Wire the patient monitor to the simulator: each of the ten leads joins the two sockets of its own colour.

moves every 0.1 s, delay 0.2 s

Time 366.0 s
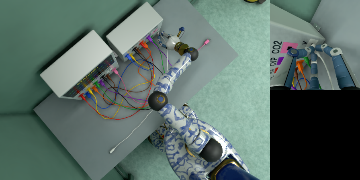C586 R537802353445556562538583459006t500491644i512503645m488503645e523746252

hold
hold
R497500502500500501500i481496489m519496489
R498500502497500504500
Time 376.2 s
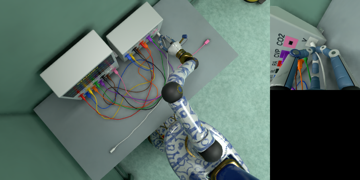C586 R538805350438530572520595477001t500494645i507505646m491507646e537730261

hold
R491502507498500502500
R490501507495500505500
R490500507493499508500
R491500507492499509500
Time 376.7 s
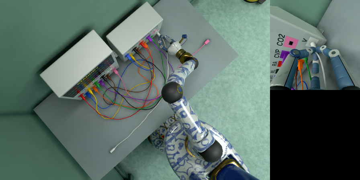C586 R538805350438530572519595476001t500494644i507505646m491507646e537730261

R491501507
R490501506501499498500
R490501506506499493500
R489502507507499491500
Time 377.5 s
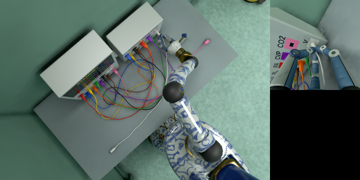C586 R537804351438531572520595477001t500494645i507505646m491507646e538729261

hold
R489503507498500501500
R489503508494500506500
R490503508492499509500
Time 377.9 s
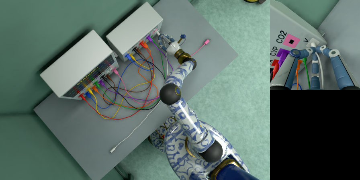C586 R537804351441530575530594486001t500494644i507505646m491507646e535730259

R489503508493499508500
hold
hold
R489502507t500517490m525483481
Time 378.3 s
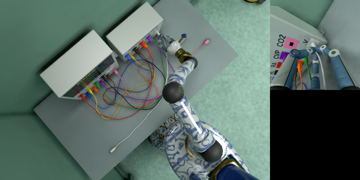C586 R537804351439531573521595477001t500495644i508504646m492507646e538728261

Rt500512493i481489486m519486486
R490501506t500497499i496498496m504495496
R490500506t500484502i511506500m490503500
R492500504t500482503i513508501m488504501
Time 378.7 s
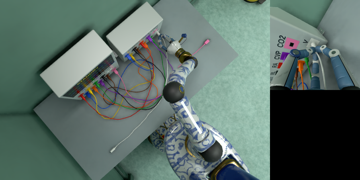C586 R537804351439531573520595476001t500495644i508504646m492507646e538728261

R495499502t500481504i513508502m487505502
R501498496t500493501i509507501m493503501
R507496492t500499500i502502500m498501500
R513494486t500502500i499499500e499494497
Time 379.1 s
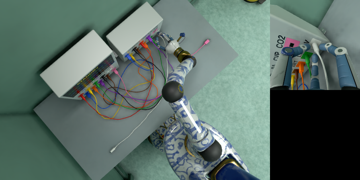C586 R535804352438531572520595476031t500476647i521511646m480511647e538727261

R520489481500501500500t500502500i497498500e498490495
R524477481499506499500m501500500
R526467485498511499500
R525469490497515499500
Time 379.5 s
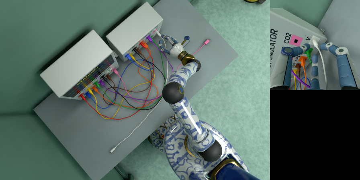C586 R542800345440531573520595476031t500477647i521512646m479512646e538725260

R523477495497517499500
R522489499497518499500e492481482
R522497499496519499500e491489485
R522504498495519499500e484499485
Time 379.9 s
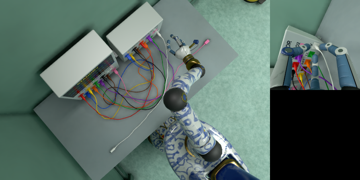C586 R553789342457535583515594468030t500477647i520511646m480512646e537710252

R523508497495519499500e455536478
R520507498495517499500e431582467
R512500500497515499500e443582466
R513498500498516499500e470547475
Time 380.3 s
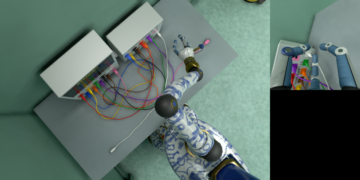C586 R563792341481542589507591459030t500477647i520511646m480512646e528713246

R519501500498518499500
R520503500497518499500
R520504500497519500500e498494494
R520505499497519500500e497499494
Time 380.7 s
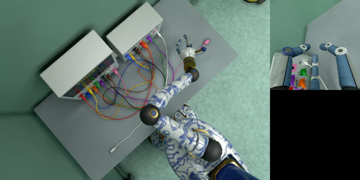C586 R571792341502545589498589455030t500477647i520511646m480512646e513733236

R519505499496519501500e498500496
R518505500496518501500e501496500
R519505500496519502500e504489503
R519505500496519502500e508484507
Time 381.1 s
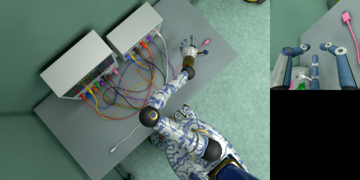C586 R580793340525550583484587453030t500477647i520511646m480512646e512732234

R519504500496519501500e513478511
R520506500496518501500
R521507500497518502500
R521511500497517502500
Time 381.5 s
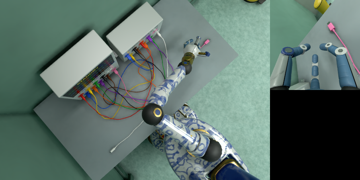C586 R588796340544555571470584455030t500477647i520511646m480512646e515726237

R520517500498513501500
R518520500498509501500
R513518499499506501500
R508512499499503501500
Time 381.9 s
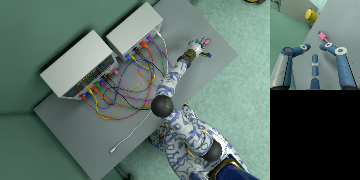C586 R597802339557558558459582459030t500477647i520511646m480512646e524719245

hold
R501501500
hold
hold
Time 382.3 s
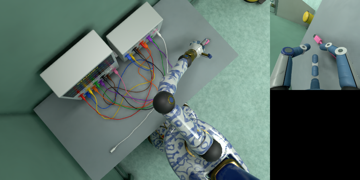C586 R600806339559559555457581460030t500477647i520511646m480512646e527721249

R505501502
R510503503500501500500
R516506505500502500500
R518507506
R515509506500501500500
